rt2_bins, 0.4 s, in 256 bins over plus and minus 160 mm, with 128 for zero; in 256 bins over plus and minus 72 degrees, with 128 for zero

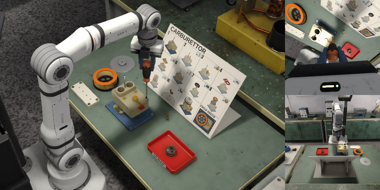R 460 42 283, -1 0 -100, 64 -77 0, 31. Base. Camera -184 -829 1292, 40 55 -73, 81 -58 0

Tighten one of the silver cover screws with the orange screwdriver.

0 128 127 128 128 128 36 255 128 128 128
